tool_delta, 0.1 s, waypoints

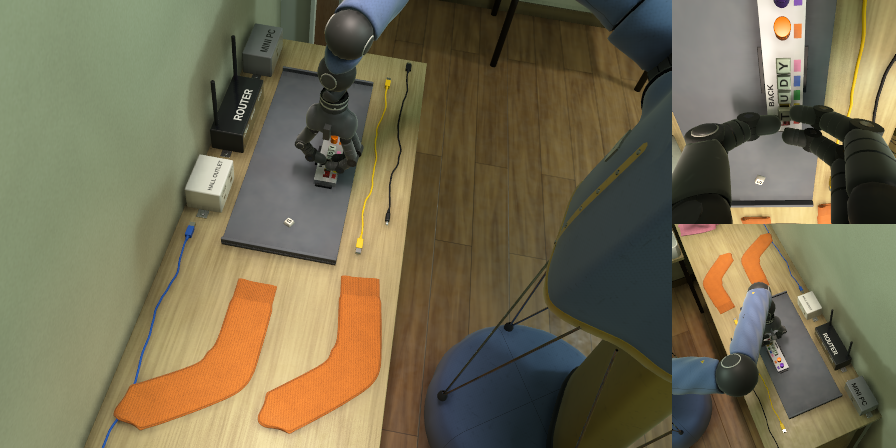R 65 1046 996, 0 100 1, 97 0 -25, 5, tips 0 -15 159, 15 15 161, -15 9 159. Camera 1098, 6 79 62, 100 -8 0

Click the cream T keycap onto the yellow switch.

R500500499500500499495t500502498i500495497m500500500
